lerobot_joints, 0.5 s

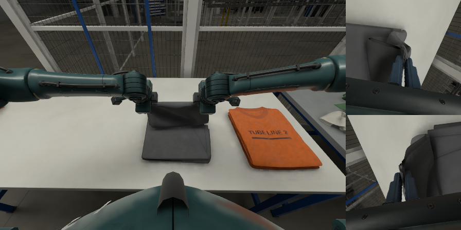R joints 103 34 -114 111 53 -65 1, 539 -115 977, 63 1 -78, -78 1 -63, 8. L joints 94 33 -102 109 51 -73 -5, 540 98 977, 62 -1 -79, 79 -1 62, 7. Torso joints 405. Base. Head 0 45. Camera 111 0 1336, 71 0 -71, 0 -100 0
{"right_j1.pos": 103.5, "right_j2.pos": 33.6, "right_j3.pos": -113.8, "right_j4.pos": 111.3, "right_j5.pos": 53.2, "right_j6.pos": -65.1, "right_j7.pos": 1.0, "right_grip.pos": 7, "left_j1.pos": 94.0, "left_j2.pos": 32.9, "left_j3.pos": -102.1, "left_j4.pos": 109.3, "left_j5.pos": 51.2, "left_j6.pos": -72.8, "left_j7.pos": -4.9, "left_grip.pos": 6, "t1.pos": 405.3, "forward.pos": 0.0, "left.pos": 0.0, "turn_left.pos": 0.0, "pan.pos": 0.1, "tilt.pos": 44.9}

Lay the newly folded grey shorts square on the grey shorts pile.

{"right_j1.pos": 99.1, "right_j2.pos": 34.7, "right_j3.pos": -116.4, "right_j4.pos": 119.6, "right_j5.pos": 40.7, "right_j6.pos": -69.5, "right_j7.pos": 11.7, "right_grip.pos": 6, "left_j1.pos": 90.8, "left_j2.pos": 33.9, "left_j3.pos": -106.5, "left_j4.pos": 117.9, "left_j5.pos": 39.8, "left_j6.pos": -75.6, "left_j7.pos": 5.4, "left_grip.pos": 6, "t1.pos": 405.0, "forward.pos": 0.0, "left.pos": 0.2, "turn_left.pos": 0.0, "pan.pos": 0.1, "tilt.pos": 45.0}
